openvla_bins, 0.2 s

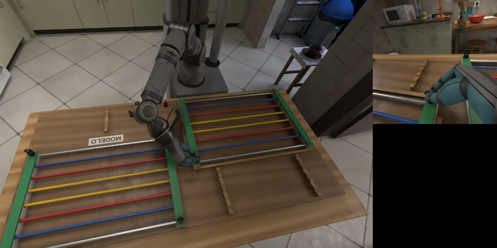R 31 111 602, 71 28 64, 6 89 -46, 0, tips 14 34 105, 15 41 105, 5 37 58. Base. Camera 612, 6 -57 -82

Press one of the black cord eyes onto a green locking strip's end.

129 126 123 127 128 128 1 128 128 128 128 128 128 128 128 128 128 128 128
